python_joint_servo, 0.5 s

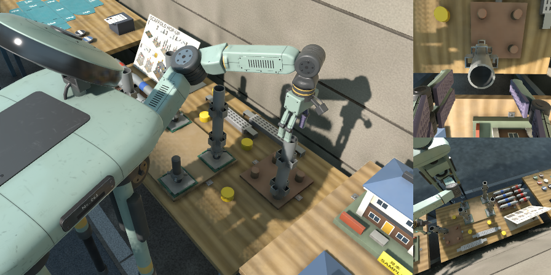R joints -4 116 79 83 65 103 24, 617 -353 1035, 0 0 -100, 95 -31 0, 72. Torso joints 602. Base. Camera -206 -552 1770, 61 39 -69, 54 -84 0
arm.servo_j([-0.073, 2.022, 1.374, 1.445, 1.141, 1.801, 0.415])
arm.gripper.move(0.072)
torso.move(0.602)
base.move(0.000, 0.000, 0.000)

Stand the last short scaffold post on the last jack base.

arm.servo_j([-0.088, 1.984, 1.396, 1.505, 1.167, 1.754, 0.400])
